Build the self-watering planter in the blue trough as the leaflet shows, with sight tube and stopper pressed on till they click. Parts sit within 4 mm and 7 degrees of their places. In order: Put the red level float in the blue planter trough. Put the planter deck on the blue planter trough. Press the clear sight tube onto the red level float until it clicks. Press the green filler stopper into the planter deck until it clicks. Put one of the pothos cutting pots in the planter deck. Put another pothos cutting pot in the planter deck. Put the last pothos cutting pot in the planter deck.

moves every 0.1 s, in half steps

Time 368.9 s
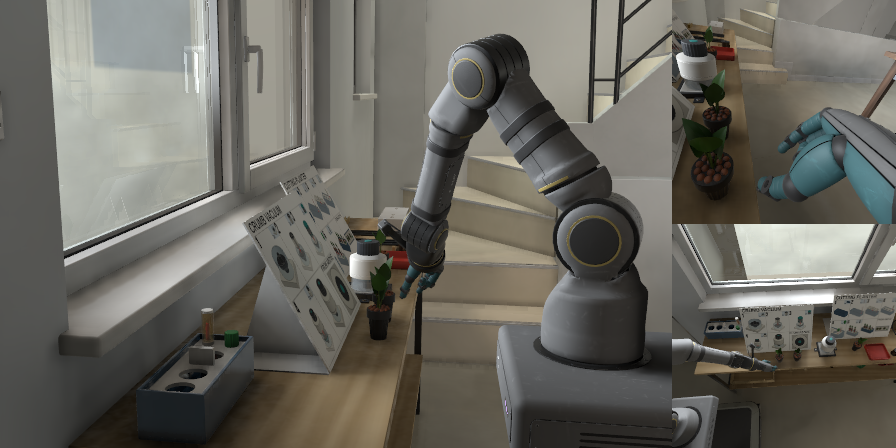C510 R534596589462583540573500569021t513516605i513563606m505537562e549496506

R456522514
hold
hold
hold
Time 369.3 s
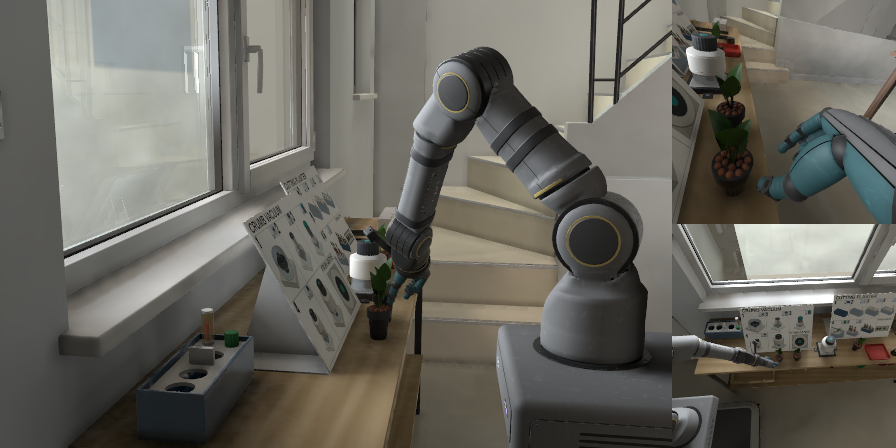C510 R529599591463584540573500569021t513516605i513563606m505537562e546499508

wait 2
Rt500498500i500502500
Rt500493500i500507500
Rt500487500i500513500
Rt500484500i500515500
hold
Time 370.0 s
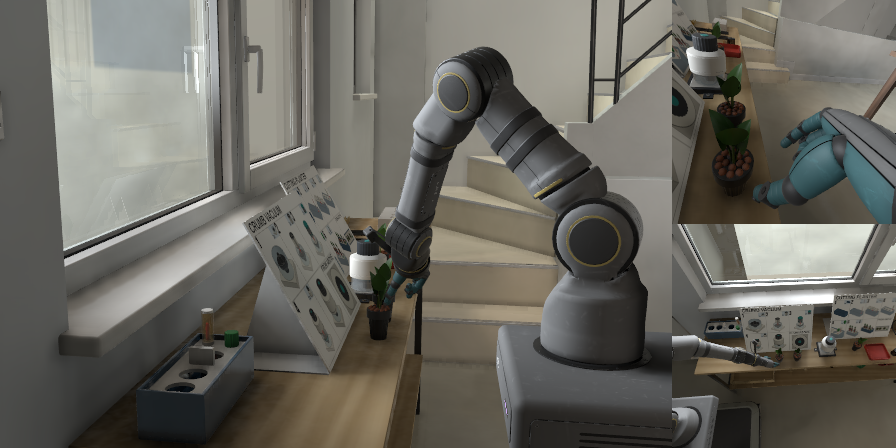C510 R529599591463584540572500569037t513506605i513574606m505537562e546499508

hold
R497502504
R484516517
R469530531
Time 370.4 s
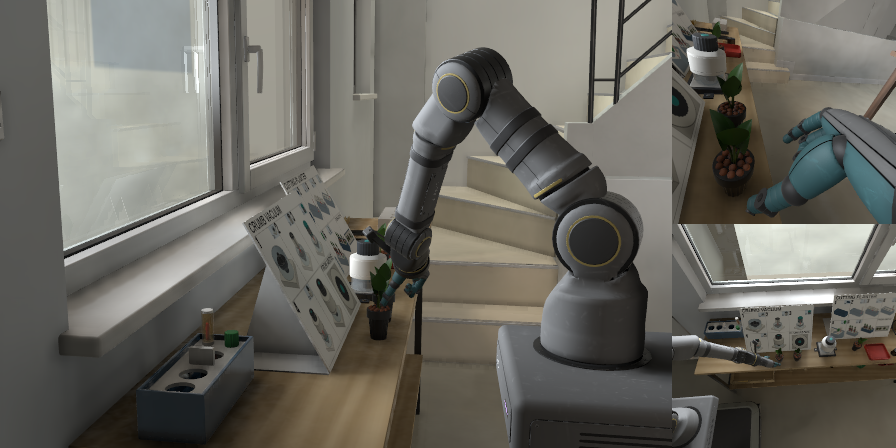C510 R529599591463584540573500569047t513499605i513579606m505537562e545500508

R461540541
R459540541500500502500
R467532534
R472524527
